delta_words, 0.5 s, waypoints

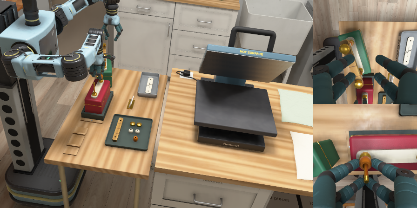R -222 930 1399, 0 100 0, -14 0 -99, 16, tips 18 -15 131, 19 17 131, -19 7 128, -19 -7 128. L -175 829 1635, 0 100 0, 99 0 -13, 35, tips 18 26 131, 19 -25 131, -19 -25 131, -19 25 131. Base. Camera 1090, 5 61 79, 100 -9 0

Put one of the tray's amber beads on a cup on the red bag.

R left 1 down 6 tipaway 0 close 15t500502499i500496499m500500500r500501500 L right 0t500499500i500500500m500500500r500500500 B500500500
